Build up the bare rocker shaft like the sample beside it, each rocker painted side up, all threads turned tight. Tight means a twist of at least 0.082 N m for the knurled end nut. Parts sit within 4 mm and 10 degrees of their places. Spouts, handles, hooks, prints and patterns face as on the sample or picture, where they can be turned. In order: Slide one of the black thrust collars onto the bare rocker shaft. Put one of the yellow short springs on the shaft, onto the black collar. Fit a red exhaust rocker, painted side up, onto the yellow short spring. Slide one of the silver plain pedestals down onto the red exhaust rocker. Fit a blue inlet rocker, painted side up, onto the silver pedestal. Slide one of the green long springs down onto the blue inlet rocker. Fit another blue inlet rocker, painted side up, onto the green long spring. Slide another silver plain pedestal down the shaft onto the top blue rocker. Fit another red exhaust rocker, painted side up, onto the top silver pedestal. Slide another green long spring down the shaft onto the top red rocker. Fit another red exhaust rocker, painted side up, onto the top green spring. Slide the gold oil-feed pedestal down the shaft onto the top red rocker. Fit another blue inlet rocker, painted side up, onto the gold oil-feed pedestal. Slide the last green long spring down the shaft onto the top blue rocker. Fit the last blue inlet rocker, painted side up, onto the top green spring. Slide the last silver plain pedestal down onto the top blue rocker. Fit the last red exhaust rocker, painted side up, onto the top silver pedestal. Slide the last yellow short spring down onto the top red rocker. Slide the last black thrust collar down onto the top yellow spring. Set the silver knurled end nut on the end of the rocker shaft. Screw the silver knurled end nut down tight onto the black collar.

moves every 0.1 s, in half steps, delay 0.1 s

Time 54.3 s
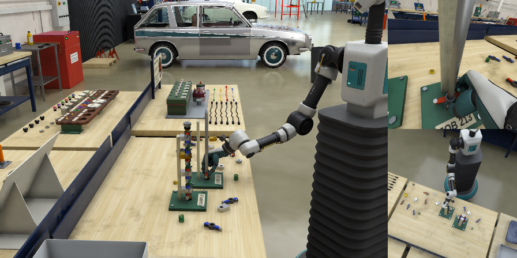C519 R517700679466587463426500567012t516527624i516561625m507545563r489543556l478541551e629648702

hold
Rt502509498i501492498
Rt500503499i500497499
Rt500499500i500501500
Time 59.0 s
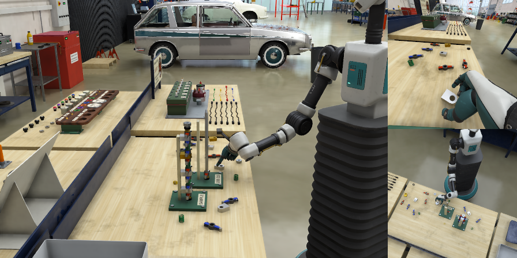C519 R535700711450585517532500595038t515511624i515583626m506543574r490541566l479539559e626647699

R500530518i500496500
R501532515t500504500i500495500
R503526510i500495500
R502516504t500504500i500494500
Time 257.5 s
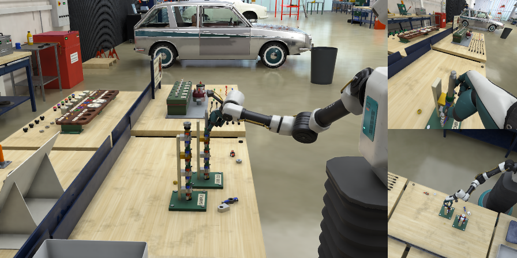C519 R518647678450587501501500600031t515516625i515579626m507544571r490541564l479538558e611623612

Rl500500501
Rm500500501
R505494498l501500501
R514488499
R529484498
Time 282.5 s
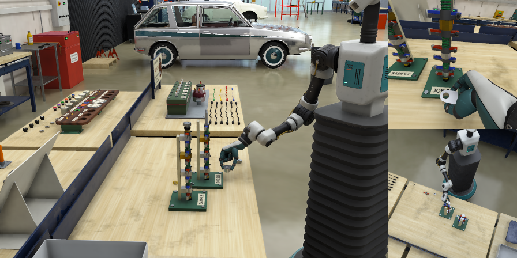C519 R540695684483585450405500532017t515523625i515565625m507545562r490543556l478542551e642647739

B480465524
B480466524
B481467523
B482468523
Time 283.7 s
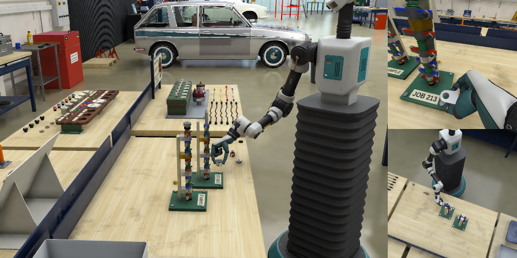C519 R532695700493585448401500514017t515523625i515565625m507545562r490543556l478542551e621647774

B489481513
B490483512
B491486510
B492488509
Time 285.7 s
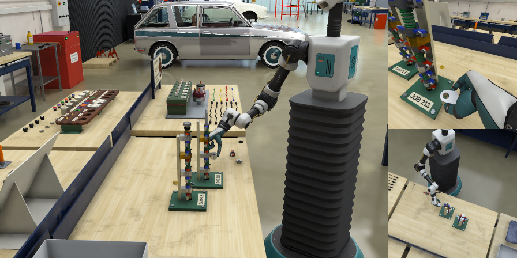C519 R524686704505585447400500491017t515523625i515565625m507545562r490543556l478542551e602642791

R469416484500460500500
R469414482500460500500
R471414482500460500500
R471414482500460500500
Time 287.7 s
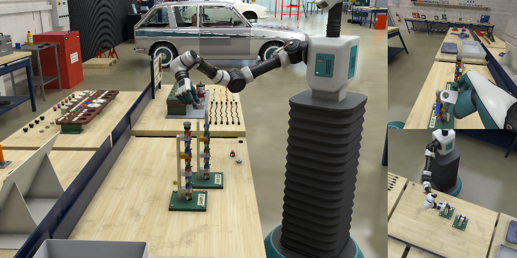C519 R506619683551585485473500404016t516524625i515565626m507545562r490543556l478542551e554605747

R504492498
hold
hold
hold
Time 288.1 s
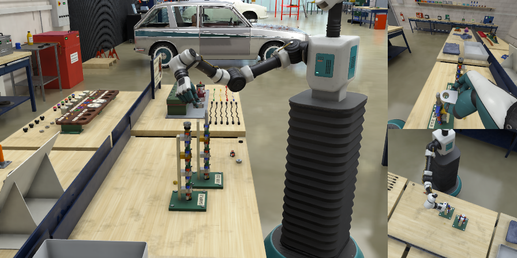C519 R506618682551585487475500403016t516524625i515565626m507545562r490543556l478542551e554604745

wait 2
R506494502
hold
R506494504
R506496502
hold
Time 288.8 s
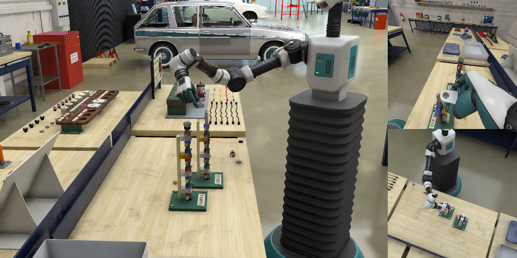C519 R507618682551585487475500403016t516524625i515565626m507545562r490543556l478542551e554604745

hold
hold
hold
R504496502502500500500
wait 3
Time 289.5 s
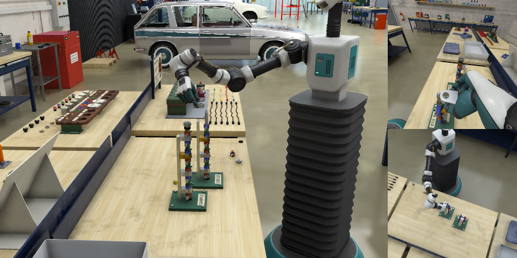C519 R507618682551585488475501403016t516524625i515565626m507545562r490543556l478542551e554604745

R514494493498498500500
R523494488498496500500
R533496482
R533500484500496500500
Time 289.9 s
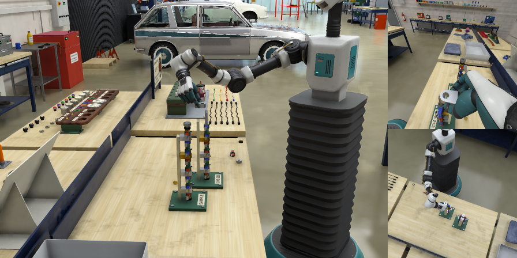C519 R509618681551585488477500403016t516524625i515565626m507545562r490543556l478542551e555605745

R527502486
R518504493
R510510497
R504516500
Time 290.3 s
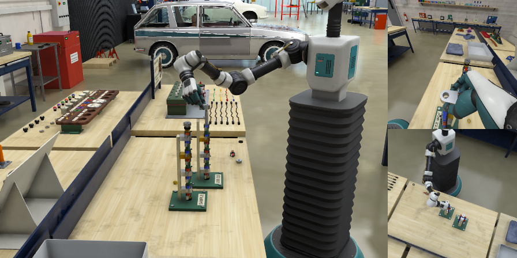C519 R513619678552585488478500402016t516524625i515565626m507545562r490543556l478542551e556608745

R502520500
R502522500
R504528500
R504536502
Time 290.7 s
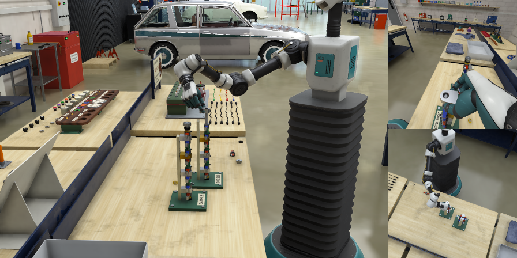C519 R513624678552585488478500402016t516524625i515565626m507545562r490543556l478542551e557609746

R504548502
R504554502
R504546500
R504530500
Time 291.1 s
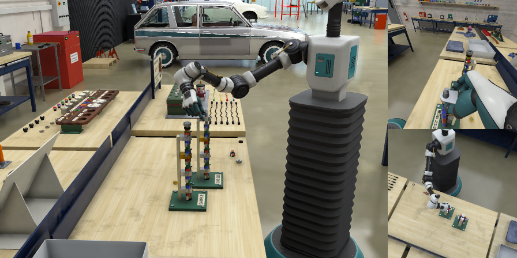C519 R513633678552585488478500402016t515524624i515565626m507545562r490543556l478542551e559613747

R504512502
R504502502
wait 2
Rt501510498i501491498
Rt500501500i500499500
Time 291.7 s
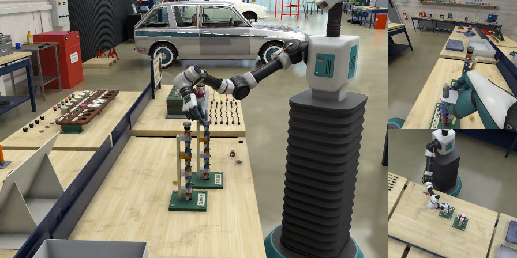C519 R513637678552585488478500402016t515524624i515565626m507545562r490543556l478542551e559614747

Rt500498500i500502500
Rt500496500i500504500
Rt500490499i500512499m500499503r500499502l500499501
Rt500490499i500513499m500499506r500498506l501498505
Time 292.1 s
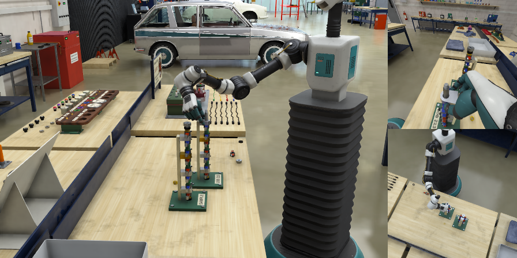C519 R513637678552585488478500402020t515522625i515568626m507545562r490543556l478542551e559614747

Rt500495500i500508500r500499504l500499504
Ri500502500m500500506r500499503l501498504
R500494502t500502500m499500506r500499505l501499504
R492488503m499500505l501499504
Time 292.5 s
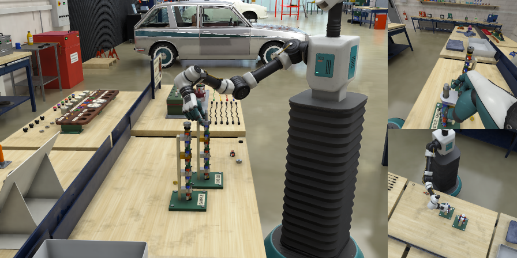C519 R513637678552585488478500402033t515514624i515580626m507544568r490541560l478540555e559614747

R476484506t500501500m500500503r500500504l500501503
R459480511m500500502l500500502
R451488520500498500500r500500501
R452498530500494502500
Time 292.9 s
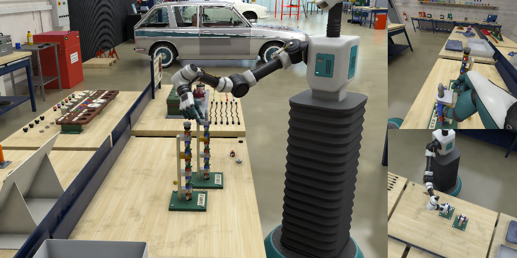C519 R509635679552585488478500402031t515515624i515579625m506544574r490540565l478539559e557610744

R467512545500488502500
R486526559500484502500
R507542572500478502500
R526554580502474502500
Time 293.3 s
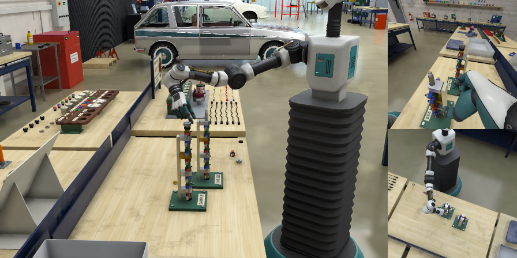C519 R501637687552585491485499401031t515515624i515579625m506544574r490540566l478539560e553598739

R542562583500470502500
R552564582500468502500
R560568582500466502500
R562566580500466500500
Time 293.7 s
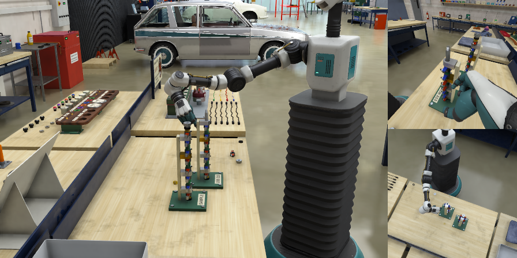C519 R507649703552585502504499400031t515515624i515579625m506544574r490540566l478539560e555605748

R566568577500468500500
R566566575500468500500
R566568575500468500500
R566566575500468500500
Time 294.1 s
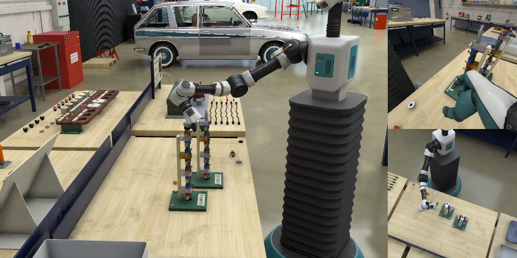C519 R518663718550586513526500403031t515515624i515579625m506544574r490540566l478539560e560616761

R568568575500468502500
R566566573500468502500
R566568573500468500500
R566566573500468500500
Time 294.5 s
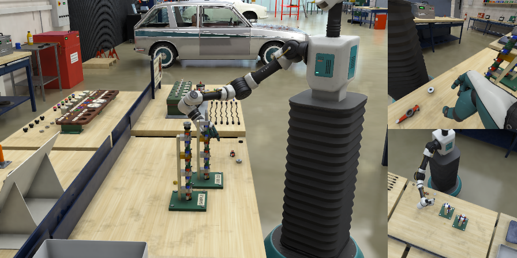C519 R530677733545586523546500411031t515515624i515579625m506544574r490540566l478539560e566622774

R563564572500468500500
R559558566500470500500
R550550554500476500500
R546544549500478500500
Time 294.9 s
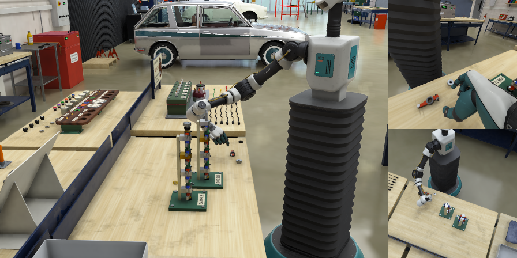C519 R541690747539586532564500423031t515515624i515579625m506544574r490540566l478539560e572626782

R537536539500482500500
R530528532500486500500
R522520522500490502500
R515512515
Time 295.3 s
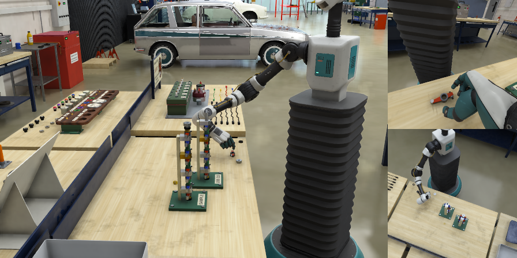C519 R549698756535586536573499431031t515515624i515579625m506544574r490540566l478539560e577629786

R509504507500496500500
hold
hold
hold
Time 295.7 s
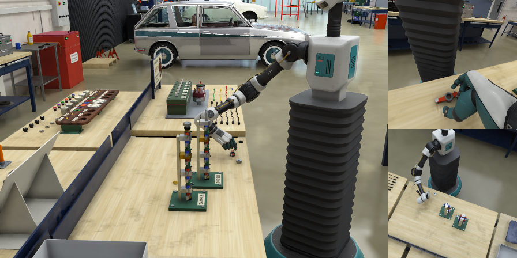C519 R550700758533586537575499434031t515515624i515579625m506544574r490540566l478539560e579629787

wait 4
R500498498
hold
hold
R502496498
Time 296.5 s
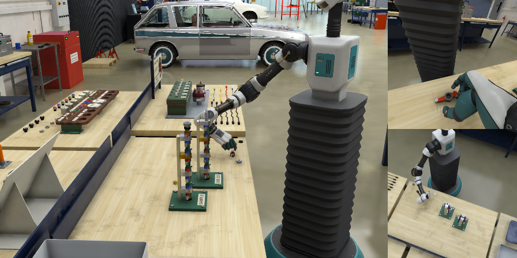C519 R550700758534586538575500434031t515515624i515579625m506544574r490540566l478539560e578630787

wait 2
R510508497t500505500i500495500
R518518497500498502500
R522530496i500495500
R518532497t500504500i500495500
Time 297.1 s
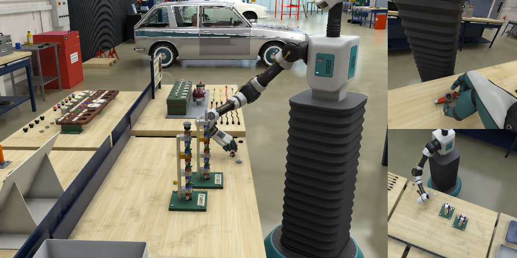C519 R552703758533587538576500434025t515519624i515575626m506544574r490540566l478539560e579631786

R512528497t500504500i500495500
R506516498i500495500
R502508498t500504500i500495500
Rt500504500i500495500
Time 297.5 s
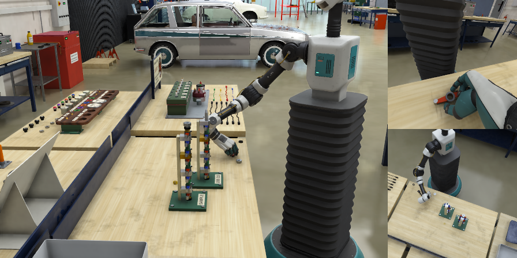C519 R554708757533587538576500435019t515523624i515570626m506544574r490540566l478539560e582634783

Rt500504500i500494500
Rt499504500i500494500
Rt499504500i500494500
Rt499505500i500498500
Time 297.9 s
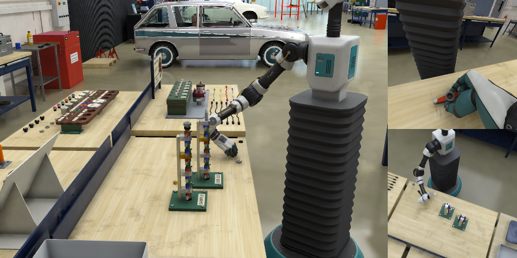C519 R554708757533587538576500435012t516526625i515564626m506544574r490540566l478539560e582634783

Rt499504499i500495498
Rt500508498i501491497m500500497r500501498l501501498
Rt501511497i502487496r500500497
R502492500t500508498i501492498m500500497l501501497
R502482500t500504499i501495499m500500497r500500497
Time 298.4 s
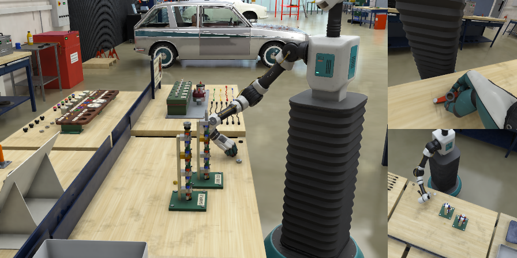C519 R554708757532587538576500435011t516527625i515562625m506544572r490541564l479539558e582634783

R502466500t500505499m500500497r500500497l500500498
R500448498m500500497l500500498
R499436492500504500500m500500497r500501498
R497430484500510500500l500501498
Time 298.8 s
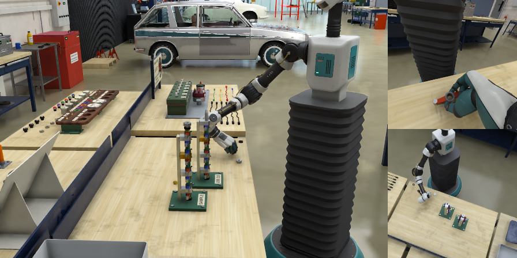C519 R554703757532587538576500435012t515527625i516563626m506544569r490540561l479540555e581631787

R494432476500518500500t501507498i501494498m500500498r500501498
R490434469500524500500t501509498i501492498m500500498r500501498l500501498
R485440459500530500500i501491497m500500497r500501498l500501498
R482446451500534498500t501510497i501490497r500501498
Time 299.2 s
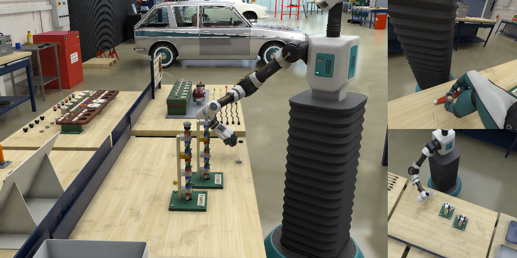C519 R552691753535587535569501428011t515527624i516563626m506544566r490541559l478541553e576623795

R480452443500540498500t501511497i501489497m500501498r500501498l500501498
R480456439500542500500
R480462441500542500500
R480466443500542500500m500500499
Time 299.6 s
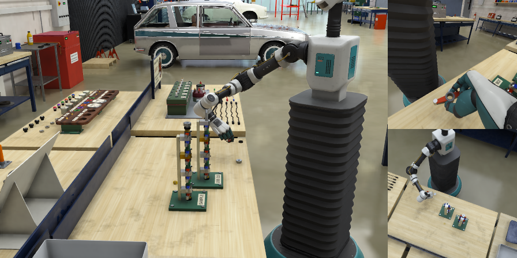C519 R549682743543587525549500413011t515528624i515562626m506545564r490543557l478542551e572616797

R482468441498544500500
R482470443498544500500
R482474443500544500500
R482474445500544500500
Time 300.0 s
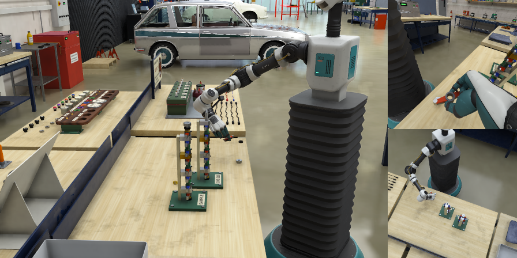C519 R545676731549587511523500403011t515528624i515562626m506545563r490543556l478542551e570612799

R484476445500542502500
R484474449500542502500
R484474449500542500500
R484474451500544500500
